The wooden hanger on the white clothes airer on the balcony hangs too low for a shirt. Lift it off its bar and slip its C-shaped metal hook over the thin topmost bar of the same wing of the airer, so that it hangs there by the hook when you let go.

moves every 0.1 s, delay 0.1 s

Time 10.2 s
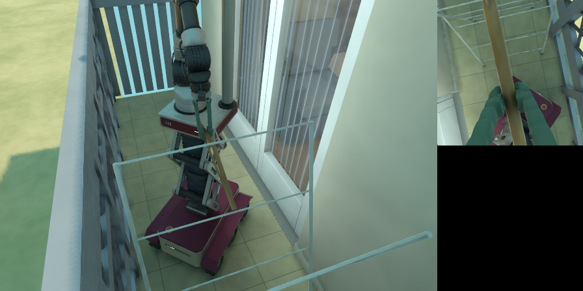C540 R488662447509597476406500466010e468541532

R506513490495500498500
R503506496
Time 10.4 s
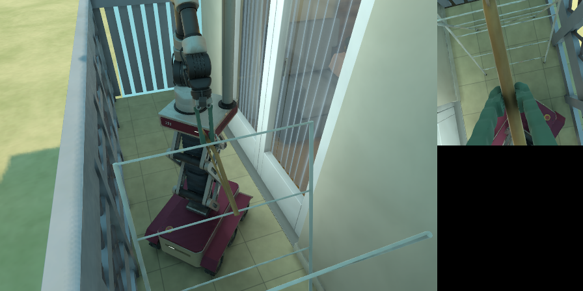C540 R489665444510595472406500466010e468542528

hold
hold
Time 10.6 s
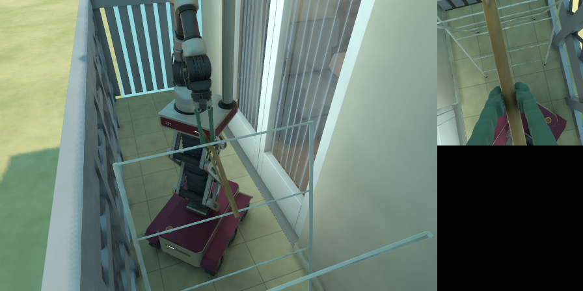C540 R489665444510595472406500466010e468542528

hold
hold
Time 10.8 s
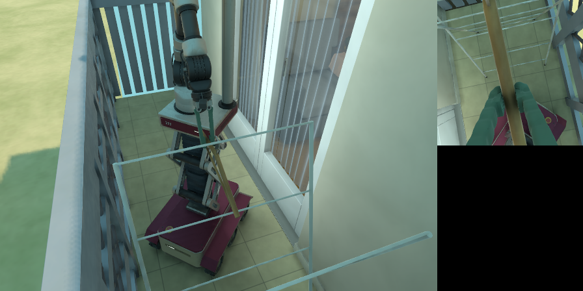C540 R489665444510595472406500466010e468542528

R502501501
R502500500
hold
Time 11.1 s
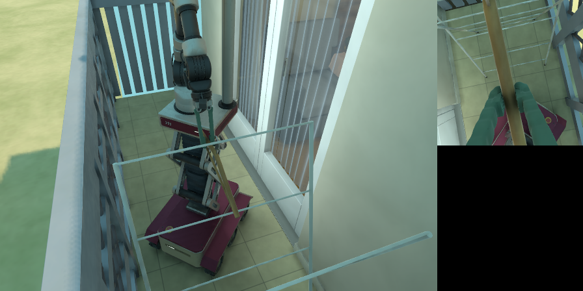C540 R490665444510595472406500466010e468542528

hold
hold
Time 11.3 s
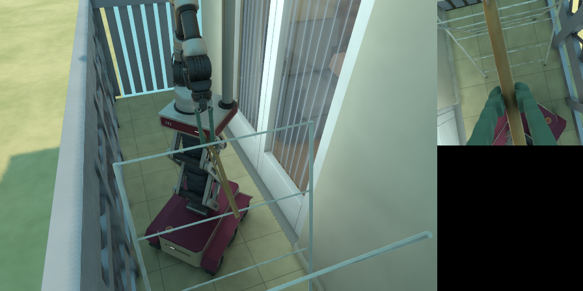C540 R490665444510595472406500466010e468542527

R503501497499500500500
R505502492498500500500
R507504484497500499500
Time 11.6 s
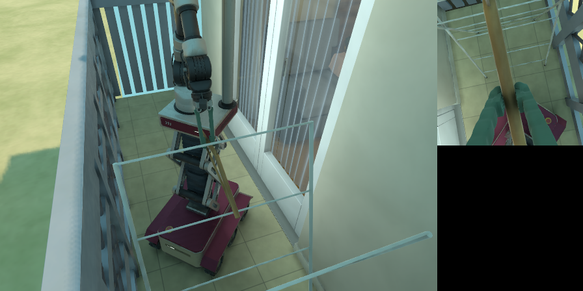C540 R490665442510595471406500466010e468542526

R510504476495500498500
R512504471494500498500
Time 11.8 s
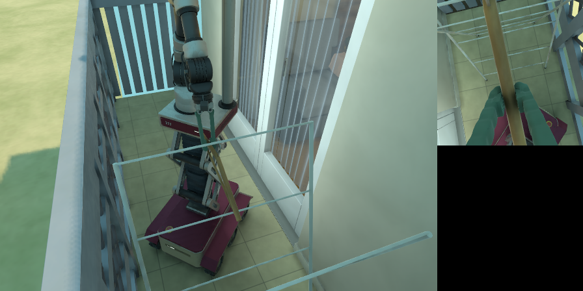C540 R491666438511594469406500466010e468543522

R513502468494500499500
R513497470495500499500
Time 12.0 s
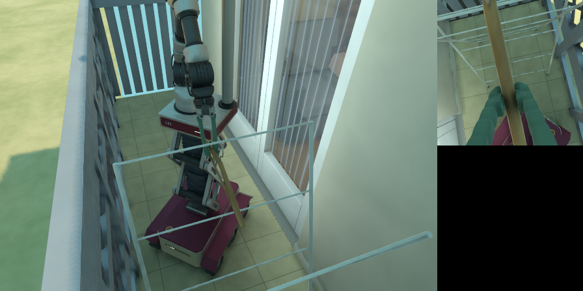C540 R494667431513593465406500466010e469545517

R511491473496500499500
R508483481
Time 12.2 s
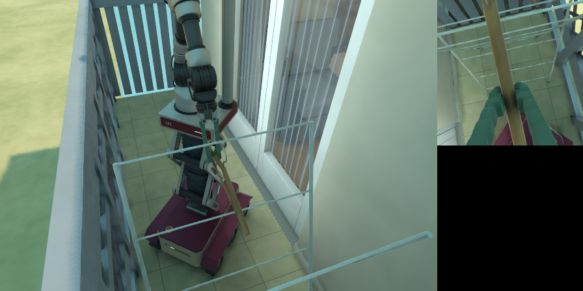C540 R497665424513592463406500466010e470546513

R506477488
R505473494
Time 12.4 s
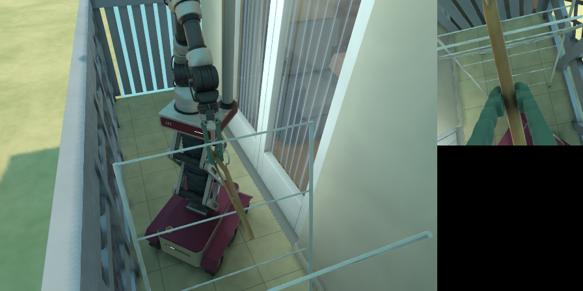C540 R498661420514592462406500466010e469545514

R502472500
R499477507
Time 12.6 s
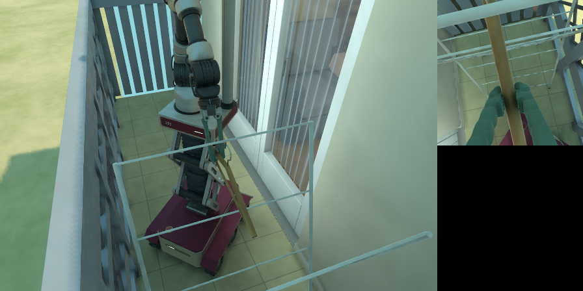C540 R499655419514591462406500466010e469544517

R498484512
R496494517
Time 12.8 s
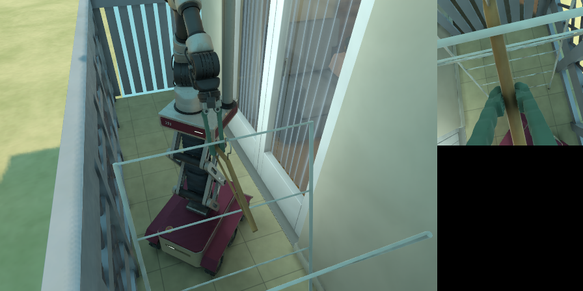C540 R498650420514591462406500466010e468543521

R496502519
R496509519
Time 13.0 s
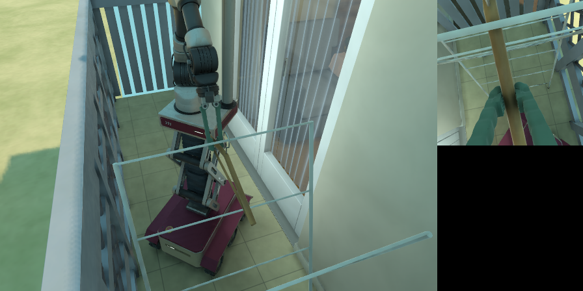C540 R497650424514591461406500466010e468542525

R496514516
R498517512
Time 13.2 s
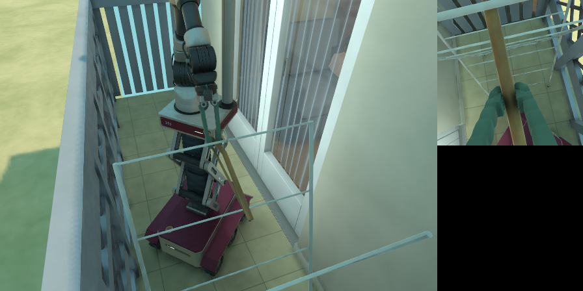C540 R495652428514591461406500466010e468542526

R499518508
R500515505
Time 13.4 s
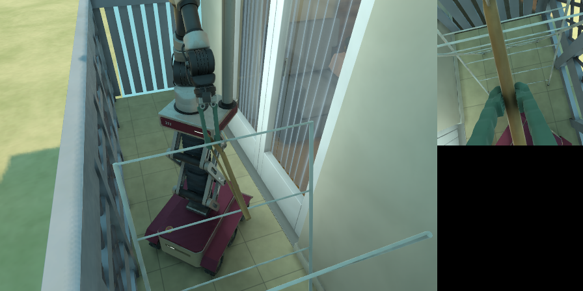C540 R495656430514591461406500466010e468542525

R501512503
R502509502
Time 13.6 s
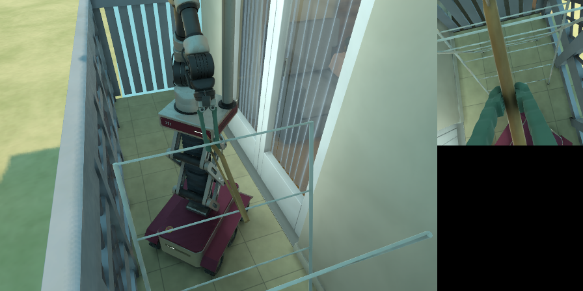C540 R494659430514591462406500466010e468543524

R502506502
hold
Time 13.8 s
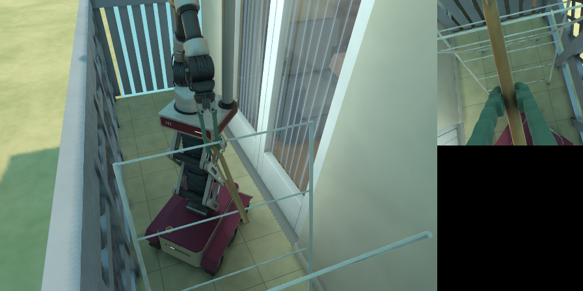C540 R494660430514591462406500466010e468543523

R501501501
hold
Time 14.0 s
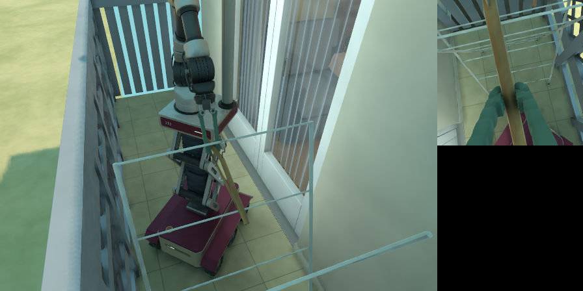C540 R494661430514591462406500466010e468543523

hold
R502500501500500500540
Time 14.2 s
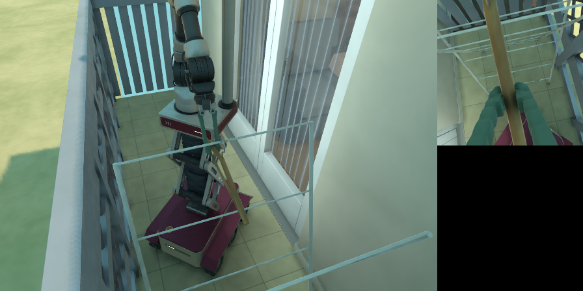C540 R494661430514591462406500466010e468543523

R502500502500500500540
R502501502500500500539
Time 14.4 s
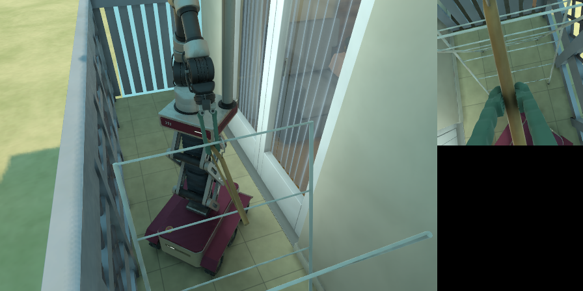C540 R494661430514591462406500466025e468543523

hold
hold
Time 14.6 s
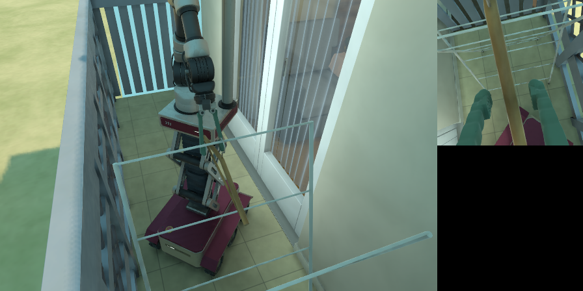C540 R494661430514591462406500466054e468543523

hold
R501500502500500500503
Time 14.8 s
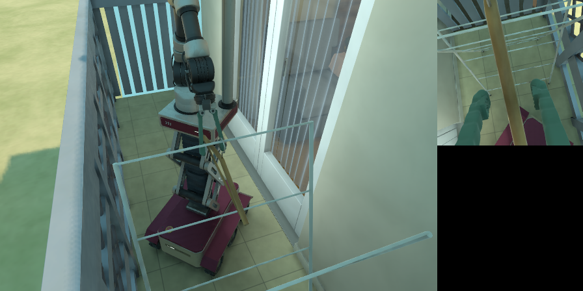C540 R494661430514591462406500466054e468543523

R501497503
R500493504499500500506
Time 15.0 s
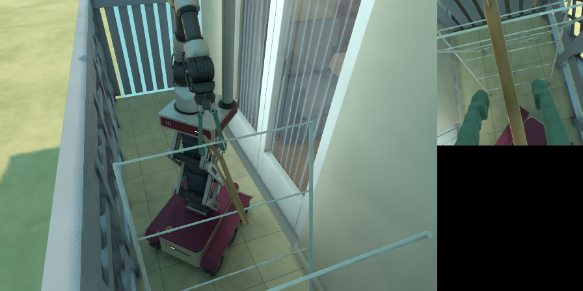C540 R494660430514591462406500466057e468543523

R500487507
R499480511500500500510
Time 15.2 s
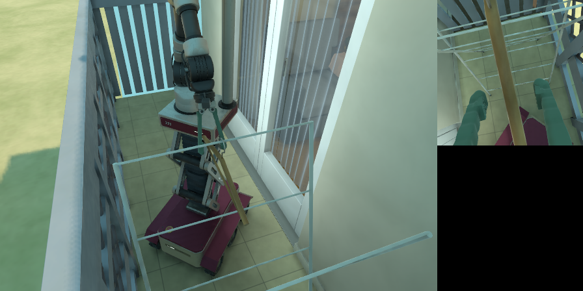C540 R494658431514591461406500466063e468542527

R497471514
R497465516500500501511
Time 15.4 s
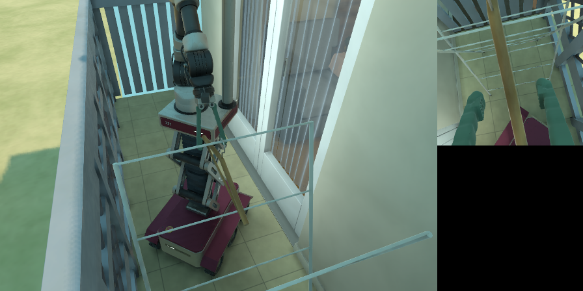C540 R493653434514591461406500466073e468541534

R496460518
R495458519501500500509
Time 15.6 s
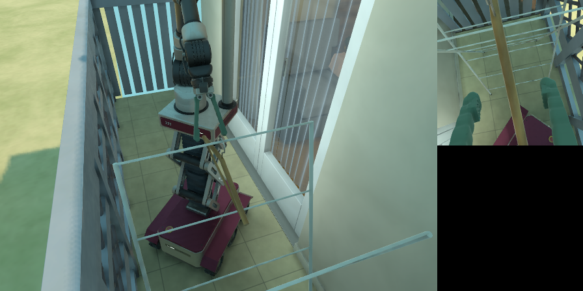C540 R492645437514591461406499466084e469540543

R495462518
R496468515500500500503
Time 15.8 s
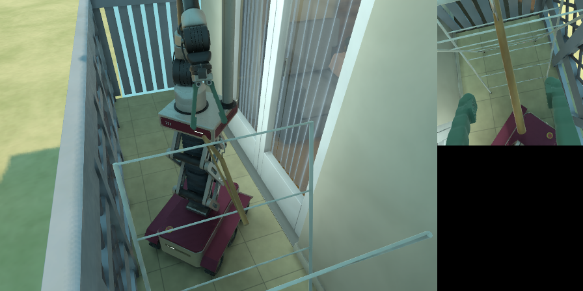C540 R491636441514591461406500466093e470540551

R498477511
R499486507
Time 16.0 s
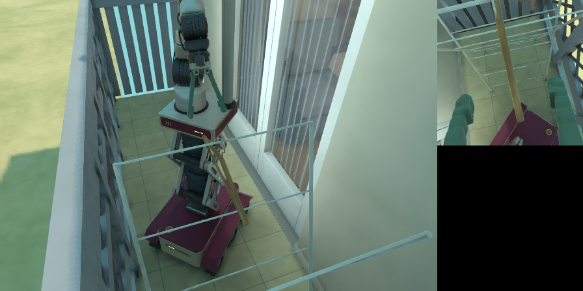C540 R490629444514591461406500466096e471540556

R500494504
hold
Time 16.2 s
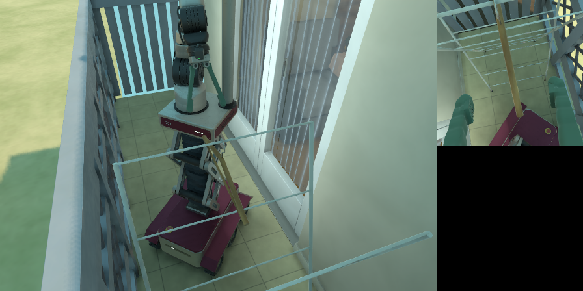C540 R489627445514591461406500466096e471540557

hold
hold
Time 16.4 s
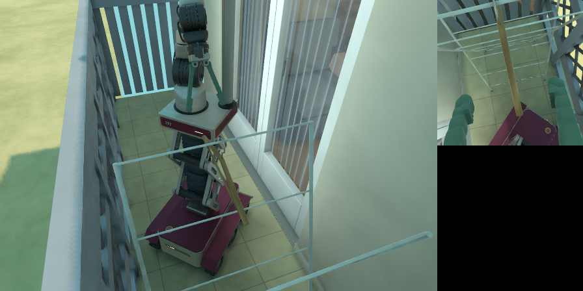C540 R489627445514591461406500466096e471540557

hold
hold
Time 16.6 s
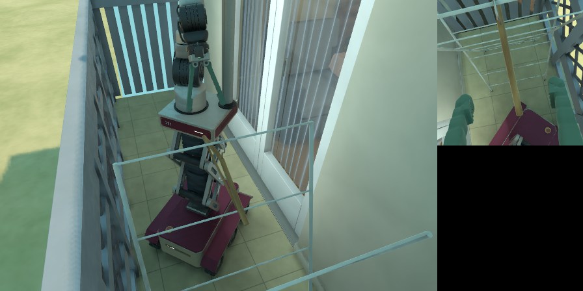C540 R489627445514591461406500466096e471540557

hold
hold
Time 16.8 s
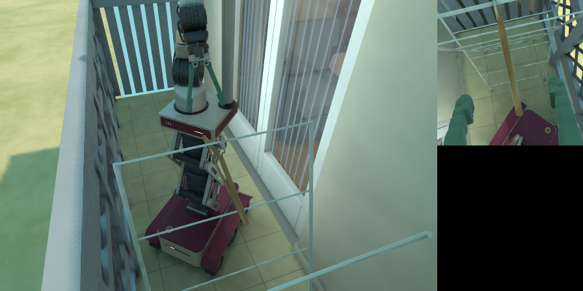C540 R489627445514591461406500466096e471540557

hold
hold
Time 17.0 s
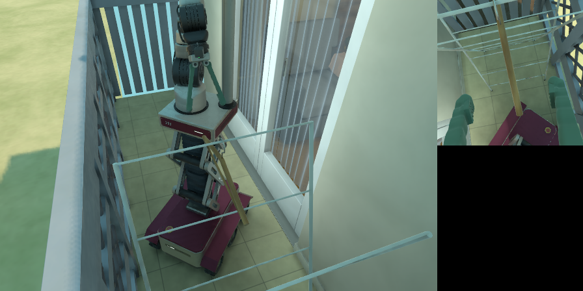C540 R489627445514591461406500466096e471540557

hold
hold
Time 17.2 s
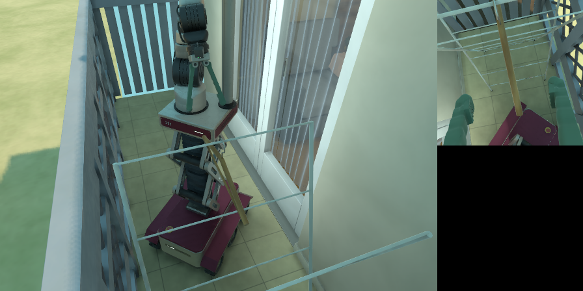C540 R489627445514591461406500466096e471540557

done
